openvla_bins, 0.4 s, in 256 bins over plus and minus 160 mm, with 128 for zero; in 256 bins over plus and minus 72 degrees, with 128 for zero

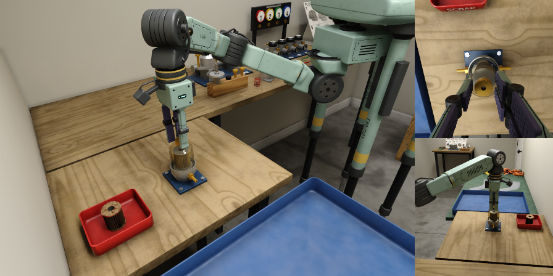R -68 -2 620, 5 84 54, -53 -44 73, 33. Base. Camera 463, -5 -84 -54

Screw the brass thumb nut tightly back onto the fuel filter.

128 128 128 124 57 82 70 128 128 128
